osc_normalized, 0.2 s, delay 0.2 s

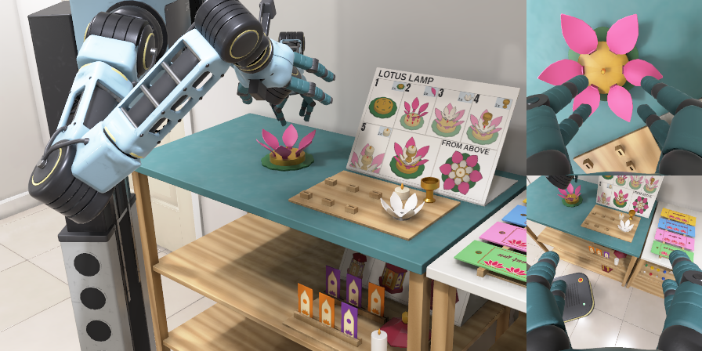R 344 -274 459, 25 78 -57, 96 -26 5, 112, tips 19 -66 131, 19 66 131, -19 66 131, -19 -66 131. L 282 569 140, -3 14 -99, 91 42 3, 54, tips 18 35 131, 19 -35 131, -19 -35 131, -19 35 131. Base. Camera 436 -1296 739, -12 91 -38, 99 11 -6

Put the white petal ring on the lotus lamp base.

[-0.001, 0.002, 0.001, 0.000, 0.000, 0.000, -1.00, 0.000, 0.000, 0.000, 0.000, 0.000, 0.000, 0.000, 0.000, 0.000, 0.000, 0.000, 0.000, 0.000, 0.000, 0.000, 0.000, 0.000, 0.000, 0.03, 0.000, 0.000, 0.000, 0.000, 0.000, 0.000, 0.000, 0.000, 0.000, 0.000, 0.000, 0.000, 0.000, 0.000, 0.000]
